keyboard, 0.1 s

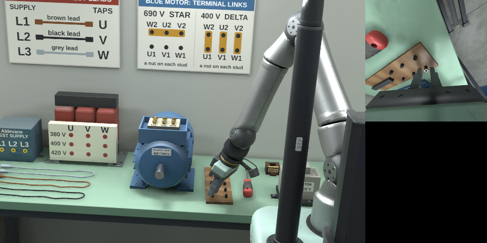R 124 766 1514, -33 92 20, -52 0 -86, 20. Camera 800, 1 34 94, 100 -4 0

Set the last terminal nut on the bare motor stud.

-
